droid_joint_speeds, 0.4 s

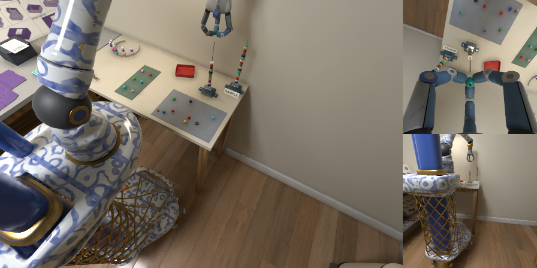R joints 3 37 -19 68 12 77 -101, 592 -140 1079, 0 0 -100, 18 98 0, 13, tips 0 -14 132, 13 7 132, -13 7 132. Torso joints 562. Base. Camera -61 -405 1479, 50 21 -84, 47 -88 6

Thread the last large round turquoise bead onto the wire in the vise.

[0.00, 0.01, 0.01, 0.06, 0.00, -0.08, 0.00, 1.00, 0.000, 0.000, 0.000, 0.000, 0.000, 0.000, 0.000, 0.000, 0.000, 0.000, 0.000, 0.000, 0.000]
